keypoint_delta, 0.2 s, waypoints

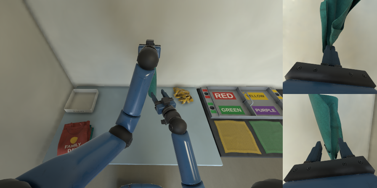R 91 552 466, -31 12 94, -95 1 -31, 52. L 45 344 603, 10 31 95, -99 0 10, 3. Base. Head 0 50. Camera 963, 0 77 64, 100 0 0

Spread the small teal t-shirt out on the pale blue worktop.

R489500510502500500502500500 L519495509477500500487500504 B500500500 E500500
